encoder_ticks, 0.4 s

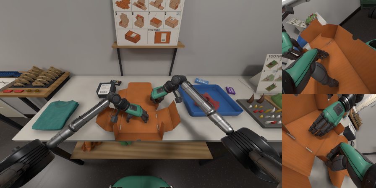R joints 45 26 -37 84 64 -78 -64, 549 -108 57, 22 -10 -97, 1 99 -10, 0, tips 15 39 124, 21 53 125, 4 53 125, -13 51 122, -28 50 110. L joints 38 30 -47 97 70 -71 -49, 431 25 16, 2 -2 -100, 0 100 -2, 96, tips 15 7 123, 21 -104 125, 5 -104 125, -13 -104 121, -28 -101 104. Torso joints 276. Base. Head 0 38. Camera 126 0 535, 73 0 -69, 0 -100 0
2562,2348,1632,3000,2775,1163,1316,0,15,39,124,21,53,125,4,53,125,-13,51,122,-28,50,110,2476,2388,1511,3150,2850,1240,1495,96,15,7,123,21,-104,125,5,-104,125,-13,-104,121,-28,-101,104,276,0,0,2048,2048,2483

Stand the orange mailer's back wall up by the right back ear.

2471,2414,1641,3176,2716,1231,1358,0,17,56,117,20,43,122,4,50,123,-12,46,121,-28,51,110,2477,2386,1502,3138,2843,1233,1492,81,14,4,124,21,-104,125,6,-91,127,-13,-104,121,-29,-103,103,276,0,0,2048,2049,2481
